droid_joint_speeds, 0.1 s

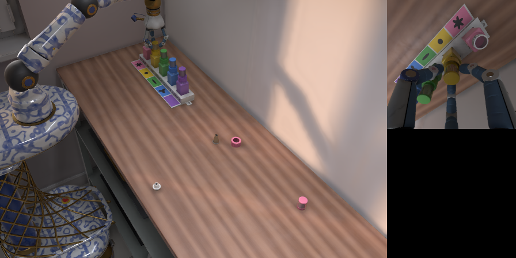R joints -11 54 5 51 -3 76 -3, 655 143 148, -1 1 -100, 95 30 -1, 34, tips 0 -25 146, 22 13 147, -21 12 146. Torso joints 575. Base. Camera -30 -1300 1110, 38 62 -69, 85 -52 1

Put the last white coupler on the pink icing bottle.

[0.14, -0.38, 0.01, 0.18, 0.02, 0.20, -0.12, 0.76, 0.000, 0.000, 0.000, 0.000, 0.000, 0.000, 0.000, 0.000, 0.000, 0.000, 0.000, 0.000, 0.00]
